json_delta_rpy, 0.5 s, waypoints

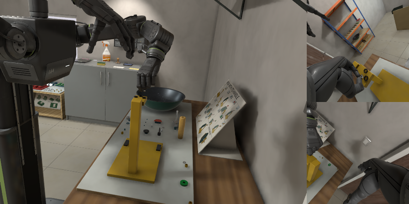R 432 -308 465, 0 0 -100, 100 0 0, 81, tips 13 -10 103, 18 89 104, 3 90 105, -11 90 102, -24 88 86. L 481 -92 309, 2 1 -100, 26 97 2, 0, tips 15 -31 91, 16 -44 92, 5 -38 54, -8 -35 49, -18 -34 44. Base. Camera 609 -833 538, -12 94 -33, 99 15 8

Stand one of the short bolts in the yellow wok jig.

{"right": {"position": {"x": 0.0, "y": -0.9, "z": -0.9}}, "left": {"position": {"x": -2.0, "y": -0.3, "z": 6.0}, "rotation": {"roll": -5.9, "pitch": -23.2, "yaw": 1.8}, "thumb": {"thumb_x": 0.8, "thumb_y": -4.6, "thumb_z": -2.5}, "index": {"index_x": 0.4, "index_y": 3.5, "index_z": -2.1}, "middle": {"middle_x": 0.0, "middle_y": 0.5, "middle_z": 0.3}, "ring": {"ring_x": -0.1, "ring_y": 0.7, "ring_z": 0.7}, "little": {"little_x": 0.4, "little_y": 0.5, "little_z": 0.3}}, "base": {"forward": 0.0, "left": 0.3, "turn_left": 0.0}}
